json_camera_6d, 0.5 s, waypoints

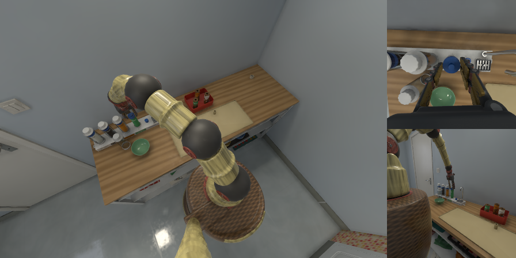R -450 -100 1025, -14 27 95, 84 -48 26, 48. Base. Camera 1054, 1 -47 -88
{"arm": {"position": [-0.450, -0.100, 1.025], "rotation": [-0.529, -0.835, 0.154, 0.837, -0.483, 0.258], "gripper": 0.048}, "base": [0.000, 0.000, 0.000]}

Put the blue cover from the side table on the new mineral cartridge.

{"arm": {"position": [-0.453, -0.101, 1.036], "rotation": [-0.527, -0.835, 0.157, 0.838, -0.480, 0.258], "gripper": 0.039}, "base": [0.000, -0.001, 0.000]}
